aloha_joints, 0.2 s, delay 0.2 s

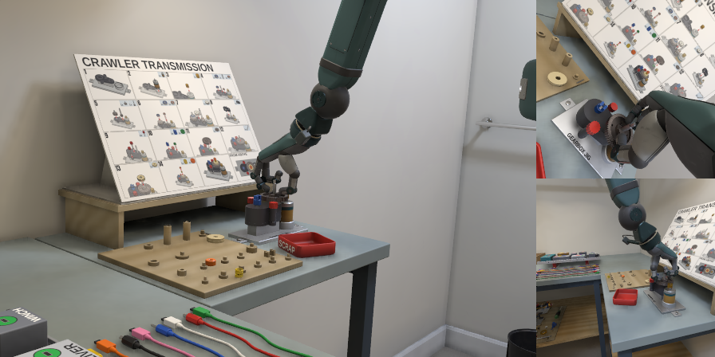R joints 17 60 101 -19 -8, 615 -157 82, 0 -9 -100, 98 -18 1, 12, tips 18 27 107, 17 66 108, 6 44 74. Torso joints 852. Base. Camera 125 1036 336, 39 -91 -17, -92 -40 5
[0.293, 1.045, 1.770, -0.335, -0.146, 0.13, 0.018, 0.027, 0.107, 0.017, 0.066, 0.108, 0.006, 0.044, 0.074, 0.852, 0.000, 0.000, 0.000]

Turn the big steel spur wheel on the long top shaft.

[0.293, 1.044, 1.767, -0.328, -0.165, 0.08, 0.018, 0.032, 0.107, 0.018, 0.061, 0.108, 0.006, 0.043, 0.074, 0.852, 0.000, 0.000, 0.000]
